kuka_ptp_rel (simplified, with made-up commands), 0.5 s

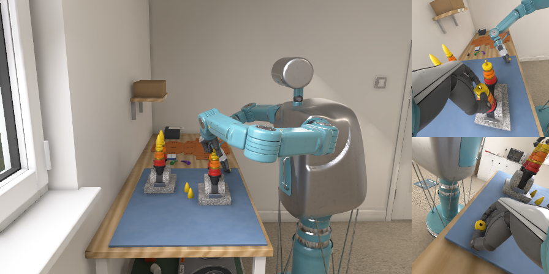R joints 89 73 -101 100 127 -74 -69, 347 -316 5, -42 -1 -91, -3 100 0, 14, tips 17 26 106, 17 66 107, 6 44 74. L joints 110 44 -89 110 115 -53 11, 443 46 202, -36 -22 -91, -52 85 0, 14, tips 18 -26 106, 18 -66 108, 6 -45 67. Torso joints 205. Base. Camera 514 1286 573, -3 -97 -23, -100 2 1

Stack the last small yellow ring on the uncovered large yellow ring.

R: PTP_REL {A1 1.41, A2 0.92, A3 0.58, A4 1.45, A5 0.19, A6 -1.21, A7 1.55}
R: GRIP(8.9)
R: SET_thumb({thumb_x 0.7, thumb_y 2.9, thumb_z -1.0})
R: SET_index({index_x 0.4, index_y -3.1, index_z -1.7})
R: SET_middle({middle_x 0.0, middle_y -0.1, middle_z -3.0})
L: PTP_REL {A1 3.62, A2 5.41, A3 -2.81, A4 2.22, A5 -6.52, A6 -1.77, A7 -5.11}
L: GRIP(20.8)
L: SET_thumb({thumb_x -1.0, thumb_y 3.2, thumb_z 0.0})
L: SET_index({index_x -1.0, index_y -5.2, index_z 0.2})
L: SET_middle({middle_x 0.0, middle_y 0.6, middle_z 6.1})
SET_torso({t1 0.8})
